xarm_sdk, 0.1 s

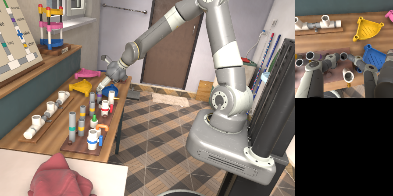R 682 -93 97, 57 8 -82, 18 -98 3, 22, tips 0 -24 176, 30 124 157, 0 21 178, -30 124 157. Base. Camera 122 792 544, 29 -86 -42, -91 -38 15
arm.set_servo_cartesian([682.2, -93.3, 96.9, 177.6, -35.0, 12.0])
arm.set_gripper_position(122)
arm.move_thumb(0.0, -24.1, 175.7)
arm.move_index(30.3, 124.4, 157.3)
arm.move_middle(0.0, 21.1, 178.2)
arm.move_ring(-30.3, 124.4, 157.3)
base.move(0.0, 0.0, 0.0)

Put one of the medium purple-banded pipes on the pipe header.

arm.set_servo_cartesian([682.2, -93.3, 98.0, 177.6, -35.0, 12.0])
arm.set_gripper_position(24)
arm.move_thumb(0.0, -10.2, 170.2)
arm.move_index(30.3, 120.9, 159.8)
arm.move_middle(0.0, -1.3, 167.7)
arm.move_ring(-30.3, 120.9, 159.8)
base.move(-0.1, 0.0, 0.0)
